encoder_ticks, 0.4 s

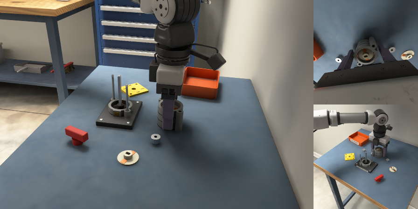R joints -3 91 97 69 88 84 -42, 785 -325 27, 1 0 -100, -41 -91 0, 73. Torso joints 610. Camera 627 -784 322, 23 84 -49, 97 -25 3
2009,3078,3150,2835,3045,2999,1574,73,610

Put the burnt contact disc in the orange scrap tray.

1966,3153,3107,2927,3024,3026,1482,33,610
